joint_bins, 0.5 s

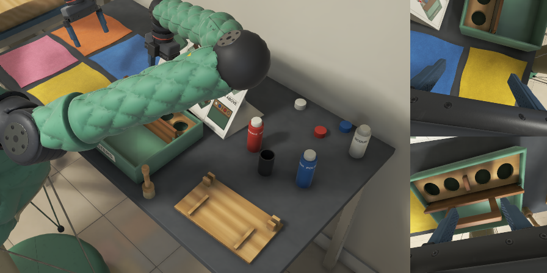R joints -34 125 38 131 120 -74 69, 536 -285 1023, -17 4 -99, -25 -97 1, 75. L joints 84 44 -72 125 103 -82 -21, 584 37 1025, -9 -39 -92, -98 22 0, 110. Torso joints 582. Base. Camera -372 -985 1929, 59 35 -72, 51 -86 0

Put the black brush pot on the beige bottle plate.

137 126 119 128 126 127 126 173 128 128 128 128 128 128 128 255 128 128 128 128
